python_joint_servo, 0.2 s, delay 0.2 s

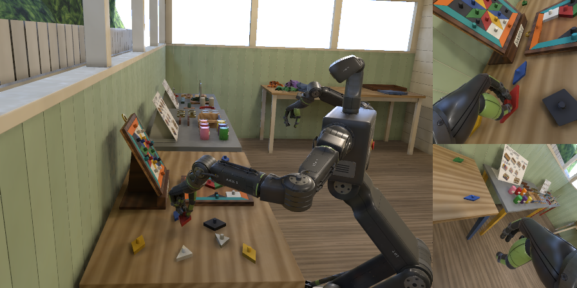R joints 114 98 -87 133 75 -90 53, 348 -407 226, 1 1 -100, 93 -36 0, 31, tips 15 24 124, 24 70 125, 6 70 125, -10 40 66, -22 39 59. L joints 14 76 -9 91 86 -59 -16, 467 486 71, 0 -1 -100, -96 28 -1, 6, tips 15 -34 124, 24 -55 125, 6 -56 125, -10 -40 59, -21 -40 53. Torso joints 358. Base. Camera -149 1552 666, 41 -87 -27, -90 -44 3
right.servo_j([1.992, 1.706, -1.521, 2.315, 1.318, -1.569, 0.926])
right.gripper.move(0.031)
right.move_thumb(0.015, 0.024, 0.124)
right.move_index(0.024, 0.070, 0.125)
right.move_middle(0.006, 0.070, 0.125)
right.move_ring(-0.010, 0.040, 0.066)
right.move_little(-0.022, 0.039, 0.059)
left.servo_j([0.241, 1.326, -0.154, 1.581, 1.509, -1.036, -0.277])
left.gripper.move(0.006)
left.move_thumb(0.015, -0.034, 0.124)
left.move_index(0.024, -0.055, 0.125)
left.move_middle(0.006, -0.056, 0.125)
left.move_ring(-0.010, -0.040, 0.059)
left.move_little(-0.021, -0.040, 0.053)
torso.move(0.358)
base.move(0.000, 0.000, 0.000)

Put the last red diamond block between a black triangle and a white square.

right.move_thumb(0.015, 0.023, 0.124)
right.move_middle(0.007, 0.070, 0.125)
right.move_little(-0.021, 0.039, 0.059)
left.servo_j([0.357, 1.246, -0.265, 1.902, 1.143, -1.116, 0.363])
left.gripper.move(0.000)
left.move_thumb(0.015, -0.042, 0.122)
left.move_index(0.023, -0.051, 0.124)
left.move_middle(0.006, -0.053, 0.123)
left.move_ring(-0.010, -0.041, 0.057)
left.move_little(-0.020, -0.041, 0.053)
